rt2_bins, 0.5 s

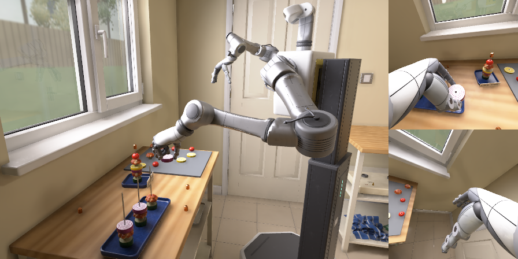R 559 -59 430, 0 0 -100, 100 0 0, 104, tips 9 -10 133, 25 112 135, 7 113 135, -11 113 131. L 279 639 205, 35 -25 -90, -58 -81 1, 28, tips 13 -15 134, 17 -70 135, 7 -49 68, -11 -46 60. Base. Camera -397 1192 536, 67 -70 -26, -73 -69 -1

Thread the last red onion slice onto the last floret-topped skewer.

0 128 128 128 128 128 128 0 128 128 128 128 128 128 128 128 128 128 128 128 114 155 131 128 128 167 224 128 129 128 128 127 128 128 128 128 128 128 128 128 128 128
